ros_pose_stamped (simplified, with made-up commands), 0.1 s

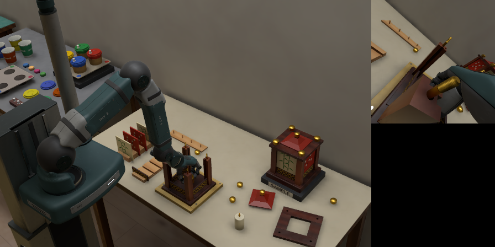R 159 482 63, 0 0 -100, 23 97 0, 40, tips 14 19 124, 24 73 125, 6 74 125. Base. Camera 1090 -585 1361, -53 61 -59, 79 61 -7
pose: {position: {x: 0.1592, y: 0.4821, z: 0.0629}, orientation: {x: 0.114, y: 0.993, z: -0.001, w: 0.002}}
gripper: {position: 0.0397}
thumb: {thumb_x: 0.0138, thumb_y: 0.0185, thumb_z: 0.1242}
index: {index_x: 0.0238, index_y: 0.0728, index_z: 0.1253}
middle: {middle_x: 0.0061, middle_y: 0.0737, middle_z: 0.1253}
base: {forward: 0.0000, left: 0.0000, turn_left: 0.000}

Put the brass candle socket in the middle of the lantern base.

pose: {position: {x: 0.1592, y: 0.4810, z: 0.0598}, orientation: {x: 0.123, y: 0.992, z: 0.002, w: -0.002}}
gripper: {position: 0.0252}
thumb: {thumb_x: 0.0147, thumb_y: 0.0263, thumb_z: 0.1232}
index: {index_x: 0.0233, index_y: 0.0690, index_z: 0.1248}
middle: {middle_x: 0.0058, middle_y: 0.0705, middle_z: 0.1245}
base: {forward: 0.0000, left: 0.0000, turn_left: 0.001}
